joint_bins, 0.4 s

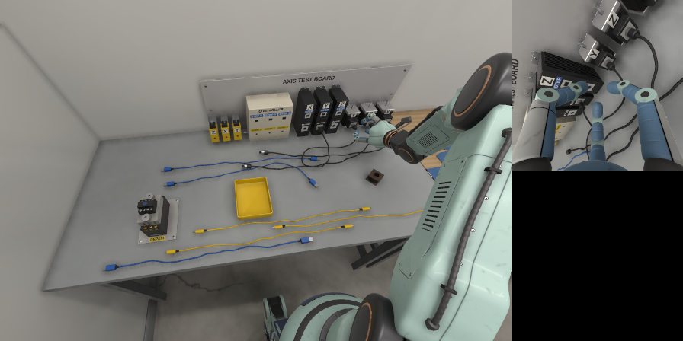R joints 37 43 102 -59 -42 -148, 604 -301 963, 86 3 -50, -50 -2 -86, 33, tips 0 -25 147, 21 12 146, -21 12 146. Torso joints 299. Base. Head -8 54. Camera 43 200 1542, 58 -8 -81, -14 -99 0

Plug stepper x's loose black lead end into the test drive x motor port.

128 129 127 127 128 129 60 128 128 128 128 128 128 128 128 128 128 128 165 128 128 128
